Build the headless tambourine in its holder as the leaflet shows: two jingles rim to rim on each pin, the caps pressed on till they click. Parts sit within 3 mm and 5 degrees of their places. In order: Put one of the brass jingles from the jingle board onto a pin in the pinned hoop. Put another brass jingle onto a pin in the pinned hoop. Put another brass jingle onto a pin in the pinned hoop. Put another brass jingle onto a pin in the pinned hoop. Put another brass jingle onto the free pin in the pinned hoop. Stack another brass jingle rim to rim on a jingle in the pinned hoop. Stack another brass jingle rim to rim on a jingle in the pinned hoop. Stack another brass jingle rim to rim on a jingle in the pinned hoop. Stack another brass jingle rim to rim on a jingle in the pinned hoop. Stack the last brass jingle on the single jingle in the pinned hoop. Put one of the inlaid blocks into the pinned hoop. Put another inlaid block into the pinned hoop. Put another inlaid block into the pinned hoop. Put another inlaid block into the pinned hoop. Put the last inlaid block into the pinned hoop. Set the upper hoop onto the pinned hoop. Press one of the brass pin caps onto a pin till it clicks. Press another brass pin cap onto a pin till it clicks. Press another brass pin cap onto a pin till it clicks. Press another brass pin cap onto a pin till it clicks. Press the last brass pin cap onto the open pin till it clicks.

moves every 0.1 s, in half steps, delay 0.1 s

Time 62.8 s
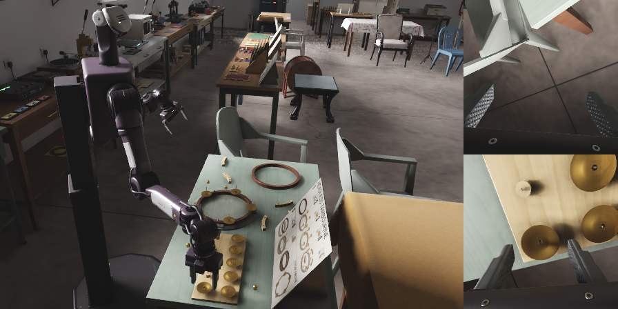C527 R486736470500600500595500468063e427684539 L437699716538588530442547433110e351685648

hold
R498502500
hold
R496498500500500500460
R496498500500500500460
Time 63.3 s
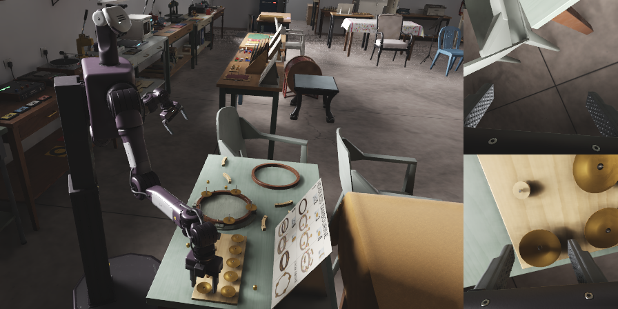C527 R486739470500600500595500468063e428684539 L437699716538588530442547433110e351685648

R498498500500500500460
hold
R498498502500500500460
R498498502500500500490
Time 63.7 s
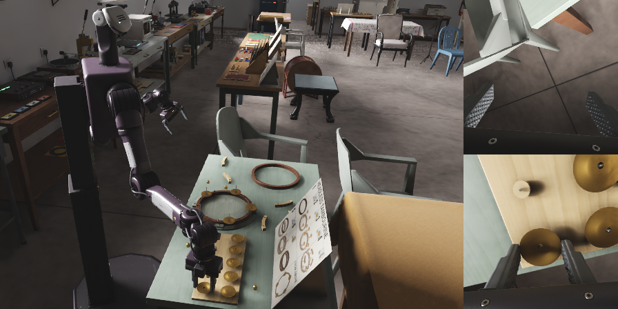C527 R486739470500600500595500468048e428684539 L437699716538588530442547433110e351685648

R498498502500500500490
R498496502500500500490
hold
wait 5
R498478500
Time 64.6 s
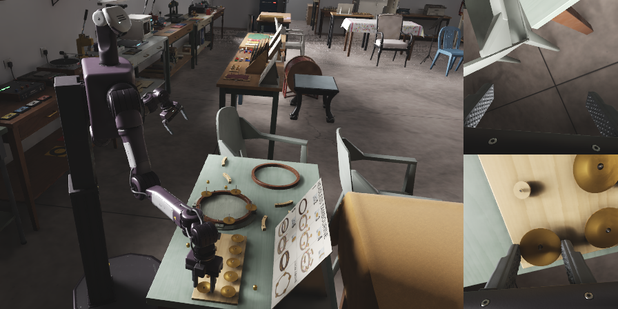C527 R486739470500600500595500468048e428684539 L437699716538588530442547433110e351685648

R498454504
R497436518
R498428538
R501440566
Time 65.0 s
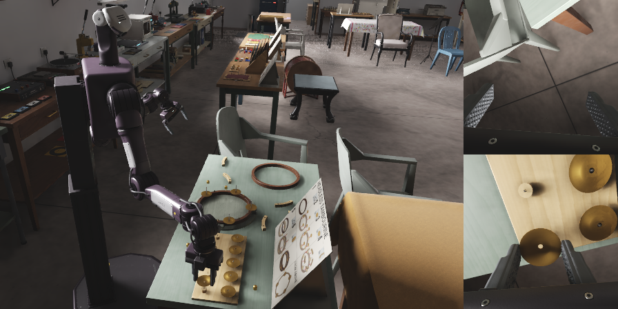C527 R486730472500600500595500469048e426684539 L437699716538588530442547433110e351685648

R501462588500500500500e472516539
R503482602e466516546
R502492608
R500498610
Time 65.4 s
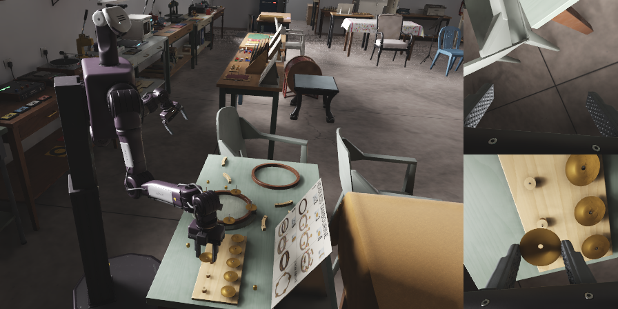C527 R487721490500600499595500469048e420687546 L437699717538588530442547433110e351685649

R498500610
R496500608
R494500608
R492500610
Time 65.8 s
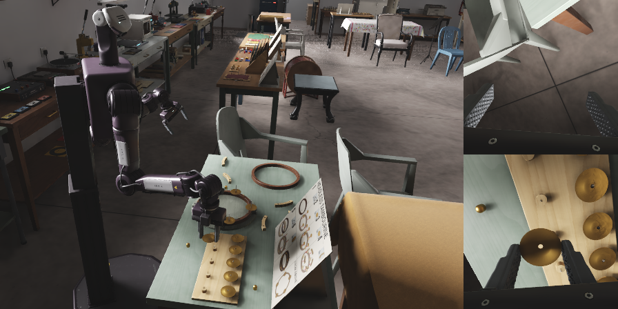C527 R488721514500600499595500468048e410689553 L437699717538588530442547433110e350685649

R488500610
R484500607
R480500605
R474500605e466494496
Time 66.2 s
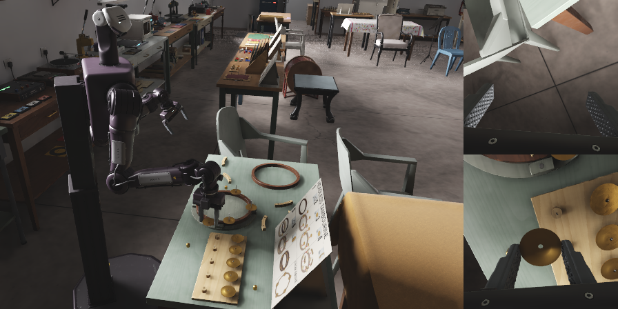C527 R486721538500600499595500468048e400688554 L437699717538588530442547433110e350685649

R471500603
R463500598
R455500586
R459500564
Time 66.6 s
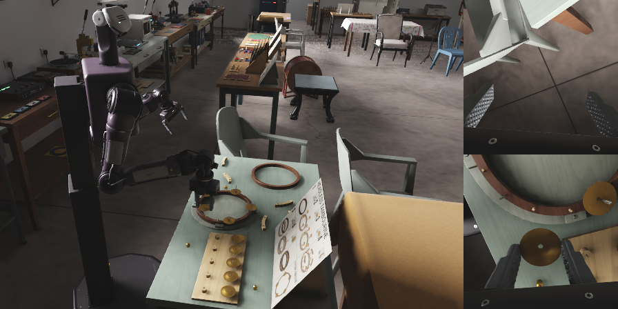C527 R480721561500600499595500468048e392686551 L437699717538588530442547433110e350685649

R470500540
R483500517
R494502504
hold
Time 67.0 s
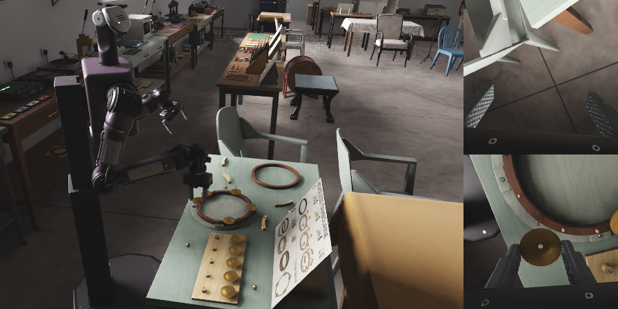C527 R473721571500600500595500468048e389685547 L437699717538588529442547433110e351685649

hold
hold
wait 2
R500500498
hold
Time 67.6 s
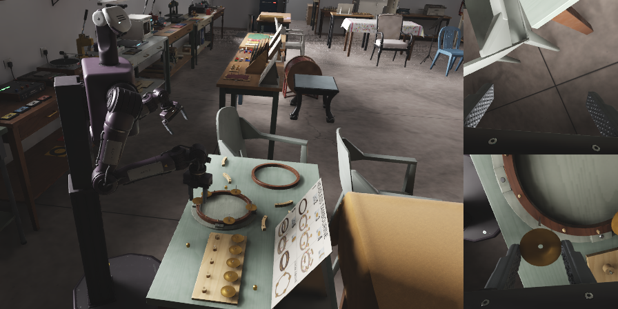C527 R473722571500600500595500468048e388684547 L437699717538588530442547433110e351685649

hold
R498498498
hold
R500504506
R503512518
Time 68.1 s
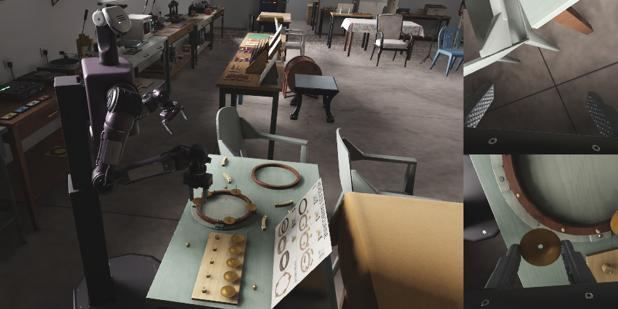C527 R473722571500600500595500468048e388685547 L437699717538588530442547433110e351685649

R505518522
R505522516
R502522508
R498520502
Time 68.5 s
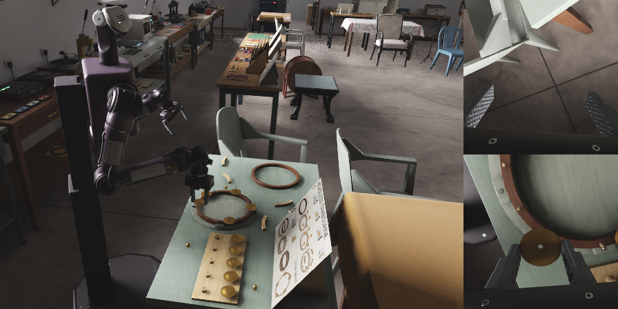C527 R475727575500600500595500468048e390685547 L437699717538588529442547433110e351685649

R496524500
R498534498
R500540500
R500538500
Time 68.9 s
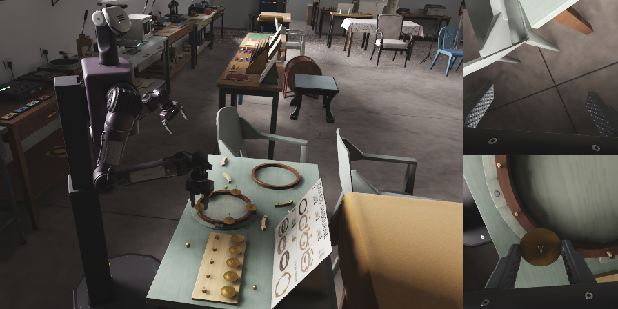C527 R475733575500600500595500469048e389685548 L437699717538588530442547433110e351685649

R498526500
R498510498
hold
hold
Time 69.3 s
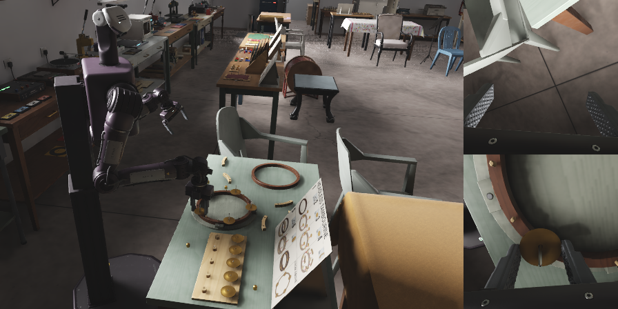C527 R475738575500600500595500468048e389685549 L437699717538588529442547433110e351685649

hold
R498500500500500500512
hold
hold
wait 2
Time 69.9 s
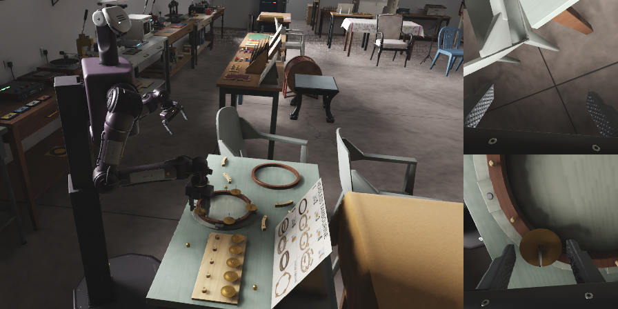C527 R475738575500600500595500468060e389685549 L437699717538588530442547433110e351685649

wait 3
R498480500
R500460498500500500503
R509442488
R521434477
